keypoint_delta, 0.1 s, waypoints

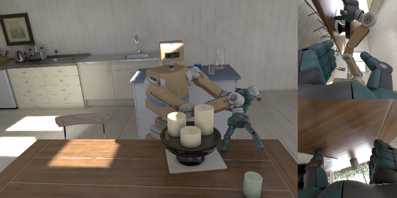R 449 685 1044, -8 77 -64, 86 -27 -43, 156, tips 0 -96 180, 43 94 183, 14 94 183, -14 94 183, -43 94 183. L 546 596 1438, -75 5 -66, -3 -100 -5, 84, tips 0 57 180, 43 -53 184, 14 -53 184, -14 -53 184, -43 -53 184. Camera 736, -3 34 94, 100 7 0

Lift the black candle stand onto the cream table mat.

R497509501506498495499498501t500500499i500500500m500500500r500500500l500500500 L500500500499495499499504500t500499500i500499499m500500500r500500500l500499499
